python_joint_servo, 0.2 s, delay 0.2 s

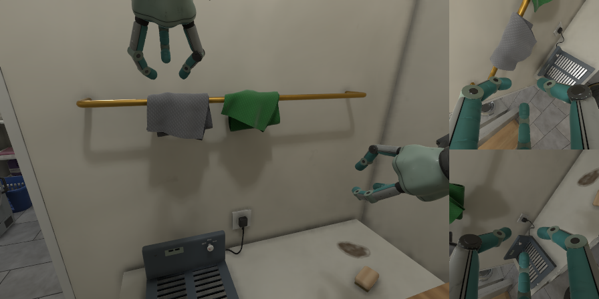R joints 110 35 -86 100 -111 60 12, 606 -28 1104, 58 58 -57, -40 -41 -82, 47, tips 0 -31 147, 27 16 147, -27 16 146. L joints 166 31 -124 78 -125 139 -103, 430 343 1333, 42 43 -80, 33 -89 -30, 47, tips 0 32 146, 27 -15 146, -27 -16 146. Torso joints 237. Head 29 19. Camera 107 45 1316, 83 45 -33, 48 -88 0
right.servo_j([1.918, 0.618, -1.496, 1.748, -1.930, 1.055, 0.202])
right.gripper.move(0.047)
right.move_thumb(0.000, -0.031, 0.147)
right.move_index(0.027, 0.016, 0.147)
right.move_middle(-0.027, 0.016, 0.146)
left.servo_j([2.901, 0.539, -2.171, 1.353, -2.188, 2.430, -1.804])
left.gripper.move(0.047)
left.move_thumb(0.000, 0.032, 0.146)
left.move_index(0.027, -0.015, 0.146)
left.move_middle(-0.027, -0.016, 0.146)
torso.move(0.237)
head.move(0.498, 0.331)

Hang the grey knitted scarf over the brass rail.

finish()
